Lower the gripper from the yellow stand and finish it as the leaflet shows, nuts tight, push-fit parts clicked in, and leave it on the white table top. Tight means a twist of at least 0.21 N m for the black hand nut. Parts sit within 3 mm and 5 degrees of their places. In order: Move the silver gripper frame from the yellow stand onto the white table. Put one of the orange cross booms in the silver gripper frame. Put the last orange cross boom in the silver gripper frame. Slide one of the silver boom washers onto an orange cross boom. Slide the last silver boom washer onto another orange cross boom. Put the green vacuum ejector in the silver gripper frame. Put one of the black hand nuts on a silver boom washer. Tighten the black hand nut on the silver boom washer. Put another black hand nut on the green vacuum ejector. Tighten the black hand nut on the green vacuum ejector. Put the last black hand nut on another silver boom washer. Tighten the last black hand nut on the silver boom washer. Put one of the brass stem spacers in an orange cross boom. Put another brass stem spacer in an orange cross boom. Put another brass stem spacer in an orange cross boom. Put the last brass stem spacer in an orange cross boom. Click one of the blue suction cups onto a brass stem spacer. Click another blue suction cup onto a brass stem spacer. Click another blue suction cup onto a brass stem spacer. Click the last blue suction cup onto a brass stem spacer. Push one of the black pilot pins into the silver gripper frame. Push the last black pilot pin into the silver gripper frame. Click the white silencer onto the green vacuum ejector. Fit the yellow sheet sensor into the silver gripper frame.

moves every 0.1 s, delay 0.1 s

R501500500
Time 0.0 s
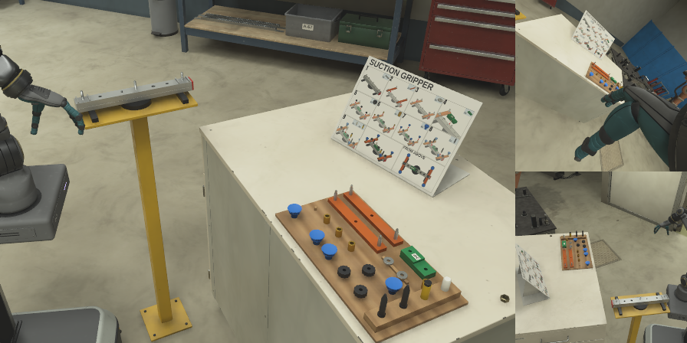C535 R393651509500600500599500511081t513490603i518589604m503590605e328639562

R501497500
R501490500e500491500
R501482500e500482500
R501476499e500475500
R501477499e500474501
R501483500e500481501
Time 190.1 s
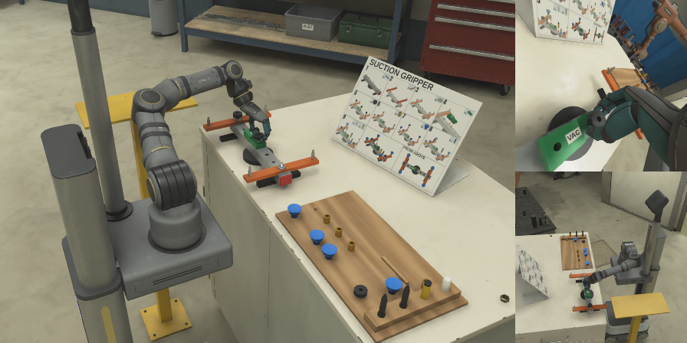C535 R504723621500600501562501422024t513520604i520557605m505557606e436677579

R500499498499549501500t501499500i500501500m500501500
R501499498499507501500t501498500i500501500m500501500
R500500499499468501500t501498500i500502500m500501500
R499499499500444500500t501498500i500503500m500502500
R500499499500436500500t500497500i500504500m500506499
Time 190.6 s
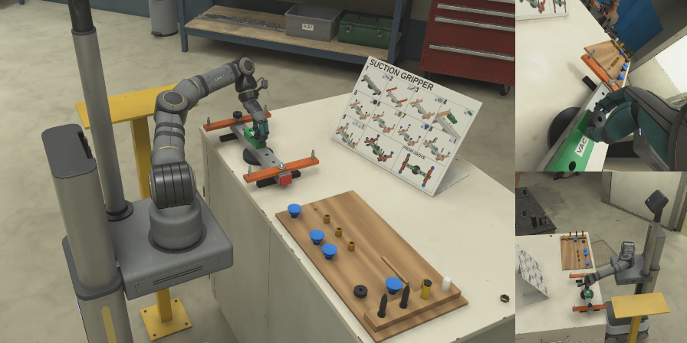C535 R504723621500600501557501418030t513517604i520560605m505560606e438677579

R500499498499434499500t500498500m500505499e444473472
R500499498499434499500i500502500m500502499
R500499498499434499500
R500499499500434499500
R501500499500434499500
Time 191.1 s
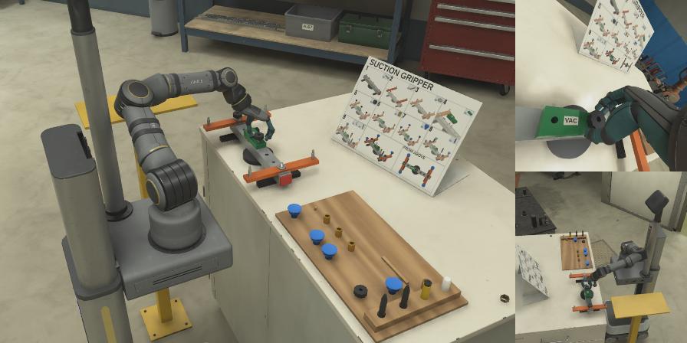C535 R504723621499600500600501501035t513516604i520563605m505564605e422660565

R501501499500436499500
R501502498500440500500
R500501499500443500500e575451456
R500497500501448500500
R501494501502452499500
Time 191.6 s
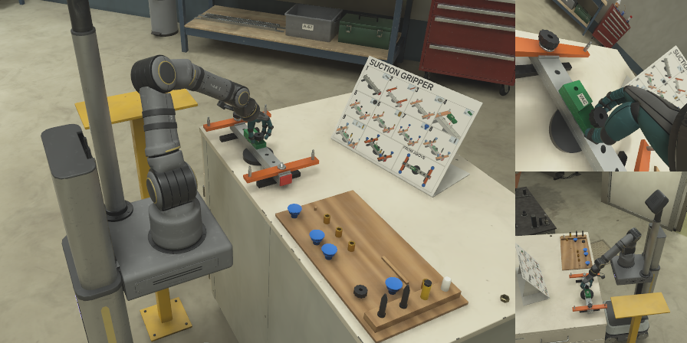C535 R504725620499600498563502578035t513516604i520563605m505564605e447637548

R501493501502454499500
R501494501502448500500e538501492
R501495501502441501500
R501496501502436501500
R502497501502434501500
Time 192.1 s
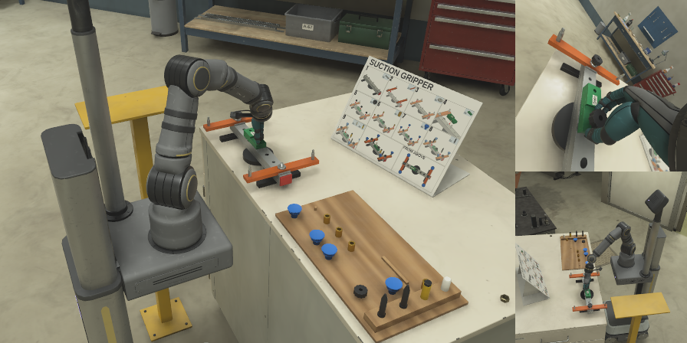C535 R504723621501600498489502599035t513516604i520563605m505564605e465637545

R502498500501434501500
R502499499501434502500
R501499498500434502500
R501500498500435501500e527543533
R501500498500435501500
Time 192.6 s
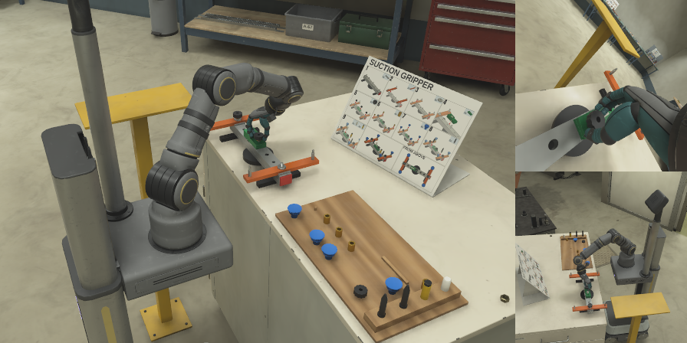C535 R504723621501600500411501546035t513516604i520563605m505564605e478650557

R501500499500438501500t500503500i500497500m500498500
R501500499500449501500t500505500i500495500m500495500
R501500498500463500500i500495500
R501500498499479500500t499504500i500495500m500495500
Rt499499500i500499500m500495500
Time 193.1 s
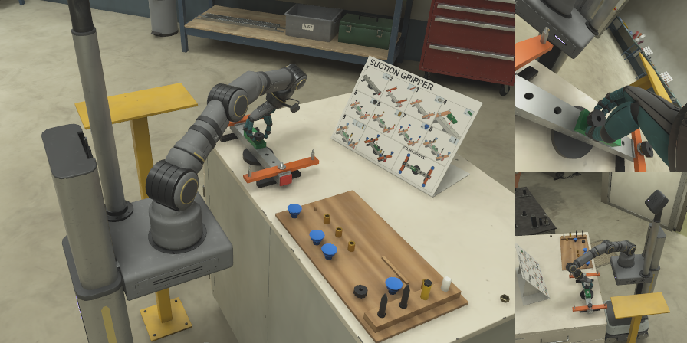C535 R504723621500600500403500477027t513519605i521558606m505559605e483666567

Rt499501500i499499500m501500500
Rt500507499i499496499m500498499
Rt501513497i499493498m500496498
R500499499501504500500
R500499500501522500500t501512497m500494498
R500499500501543500500i499493498
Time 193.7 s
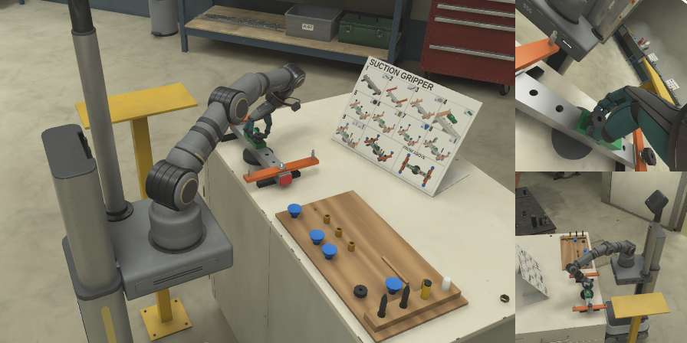C535 R504723621500600500402500478025t513520604i520557605m505558605e483665566

R500499499500559500500t501512497e486452473
R500499499500566500500t501513497
R500499499500567500500t501514497
R501499499500567500500t501516496i499492498m499493498
R501499499500567500500t501517495
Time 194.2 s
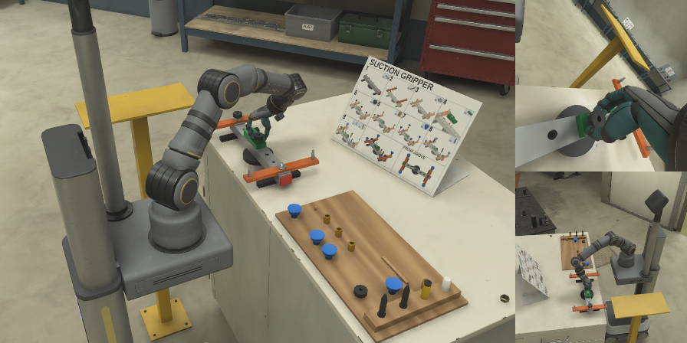C535 R504723621500600500421500561025t513520604i521557605m506558605e475645554

R501499499500567500500
R501499499501567500500m500493498
R501499499500566500500
R501499499500560500500e466488487
R501500499500553499500
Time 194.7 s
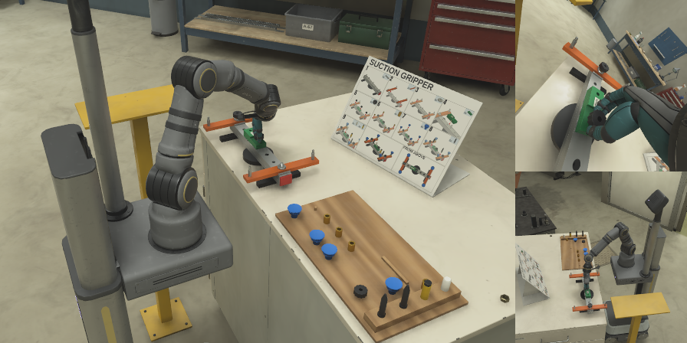C535 R504723621499600499509501600024t513521604i521557605m505558605e461635543

R501500499500547499500
R502500499500545499500
R502500499500544499500e440517530
R502499499500546499500
R502498499499552498500
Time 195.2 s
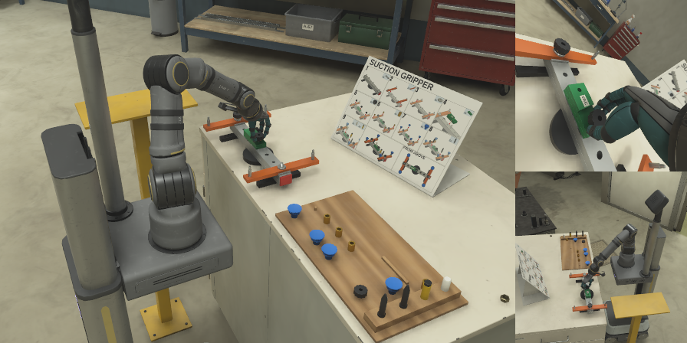C535 R504723621498600500572501570024t513521604i521557605m505559605e441639550

R502498500499559498500
R501498500499564498500
R501498500499567498500
R501498499499567499500
R501499499499567499500
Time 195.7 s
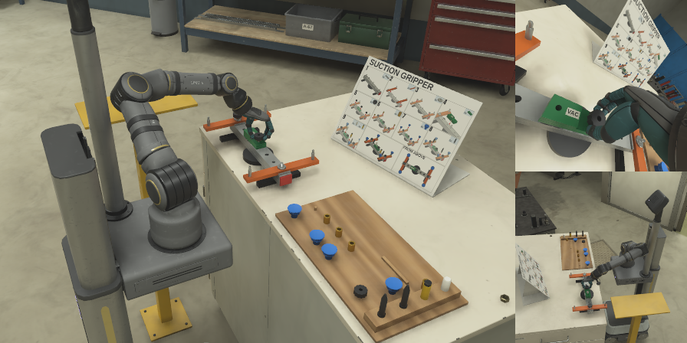C535 R504723621499600501599501487024t513521604i521557605m505558605e423665569

R501499498499567500500
R501499498499568500500t502512498i498493499m500494498
R501499498499568501500t501504499i499498499m500498499
R501499498498560501500t500499500i500501500m500501500
R501499498498522501500t500499500m500501500e528511505
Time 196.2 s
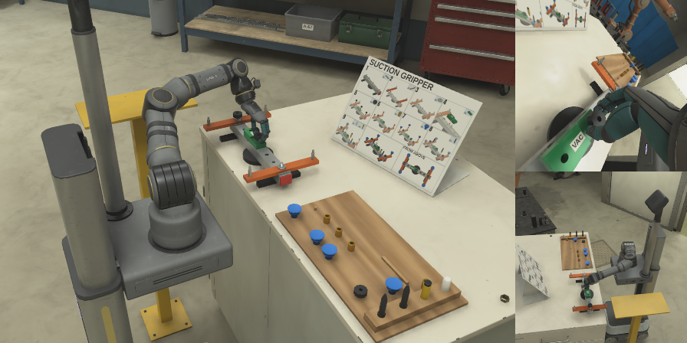C535 R504723621501600501542501409026t513520604i521558605m505559605e446678581

R500499499499478501500t500498500i500502500m500502500
R499499499500446501500t500498500i500503500m500502500
R499498499500434500500t500497500i500504500m500504500e432477478
R500498498499430499500i500503500
R501499498499429499500i500502500
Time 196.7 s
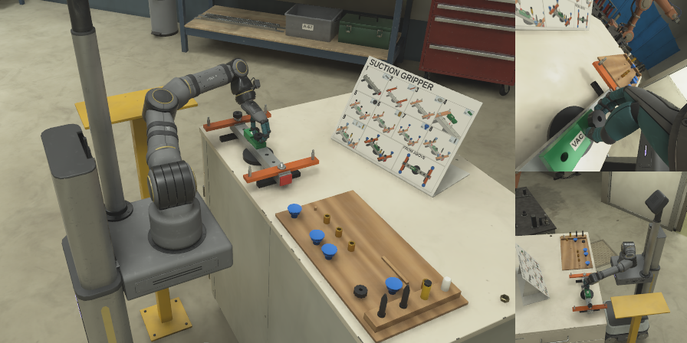C535 R504723621499600501575501434033t513516604i521561605m505563606e429672575

R500499498499429499500
R500500499500429499500i499501500
R500501499500429499500
R500502498500431499500m500499500
R501501499500439499500
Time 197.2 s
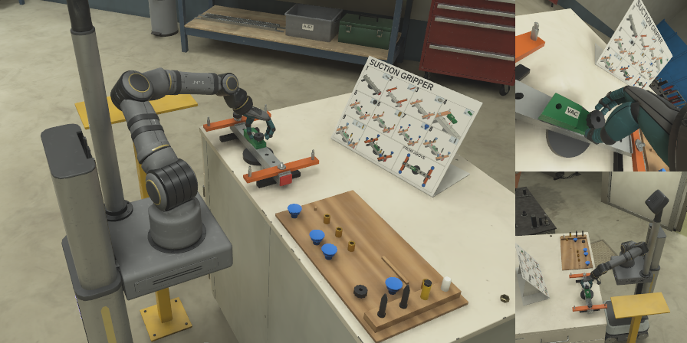C535 R504723621499600500595501532035t513515604i520563605m505564606e430647557

R500499500501447499500e569458458
R500497501501453499500
R500495501501455499500
R501494501502456500500
R502493501502455500500
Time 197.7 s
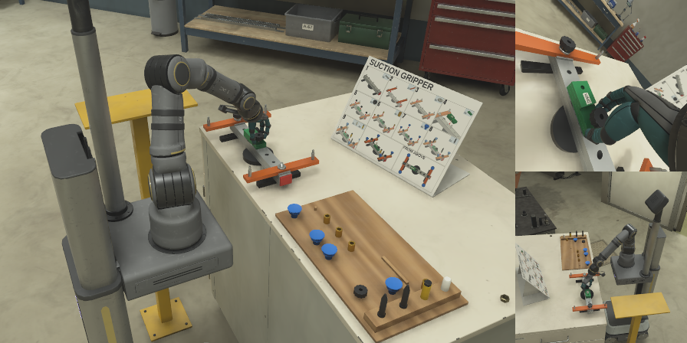C535 R504724620500600498547502588035t513515604i520563605m505563605e456635543

R501495501502449500500
R501496501502440500500e530512513
R501497501502434501500
R501498501502430501500
R502499500501430501500
